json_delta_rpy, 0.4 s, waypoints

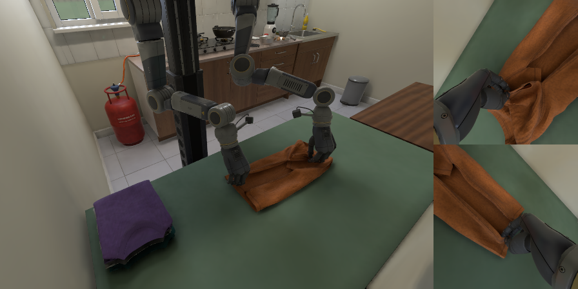R 461 -108 825, -21 0 -98, 98 0 -21, 0, tips 10 53 118, 21 55 124, 3 61 126, -12 52 122, -28 55 109. L 549 193 832, -27 10 -96, -90 33 29, 0, tips 17 -51 120, 22 -61 126, 4 -55 123, -13 -53 122, -28 -55 110. Base. Camera 838 -433 1354, -66 43 -61, 56 83 -2

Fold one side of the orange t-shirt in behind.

{"right": {"position": {"x": -0.1, "y": -0.1, "z": 0.0}, "thumb": {"thumb_x": 10.1, "thumb_y": 24.2, "thumb_z": -15.9}, "index": {"index_x": -1.7, "index_y": -19.9, "index_z": -10.1}, "middle": {"middle_x": 1.5, "middle_y": -14.4, "middle_z": -6.6}, "ring": {"ring_x": 0.0, "ring_y": 0.6, "ring_z": -0.1}, "little": {"little_x": 0.1, "little_y": 0.8, "little_z": 0.0}}, "left": {"position": {"x": 11.7, "y": -0.5, "z": 6.3}, "rotation": {"roll": 1.2, "pitch": 3.2, "yaw": 0.1}, "thumb": {"thumb_x": 3.9, "thumb_y": -27.5, "thumb_z": -18.2}, "index": {"index_x": -2.7, "index_y": 26.5, "index_z": -11.9}, "middle": {"middle_x": 0.8, "middle_y": 7.6, "middle_z": -3.3}, "ring": {"ring_x": 0.0, "ring_y": -0.6, "ring_z": 0.0}, "little": {"little_x": 0.1, "little_y": -0.4, "little_z": 0.0}}, "base": {"forward": -0.1, "left": 0.0, "turn_left": 0.0}}
